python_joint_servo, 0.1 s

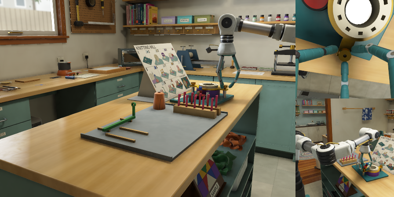R joints 70 87 -53 91 -92 102 -62, 444 -540 74, -2 -1 -100, -41 -91 2, 30, tips 0 -22 200, 19 11 199, -19 11 199. Torso joints 279. Camera 278 780 311, 39 -89 -23, -92 -40 -1
arm.servo_j([1.213, 1.514, -0.925, 1.584, -1.612, 1.782, -1.087])
arm.gripper.move(0.030)
arm.move_thumb(0.000, -0.022, 0.200)
arm.move_index(0.019, 0.011, 0.199)
arm.move_middle(-0.019, 0.011, 0.199)
torso.move(0.279)

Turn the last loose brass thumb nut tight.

arm.servo_j([1.200, 1.522, -0.912, 1.598, -1.616, 1.771, -1.718])
arm.gripper.move(0.031)
arm.move_thumb(0.000, -0.021, 0.200)
arm.move_index(0.019, 0.011, 0.200)
